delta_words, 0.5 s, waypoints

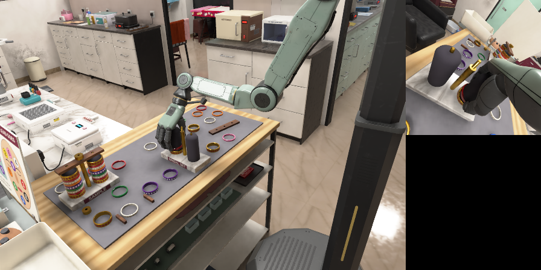R -164 650 1035, -1 100 0, -65 -1 -76, 54, tips 20 17 148, 27 91 150, 5 89 150, -16 85 146. Base. Camera 723, -4 51 86, 100 7 0

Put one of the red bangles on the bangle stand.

R down 8 tipaway 0 open 1t500499500i500501500m500502500r500500500 B500500500
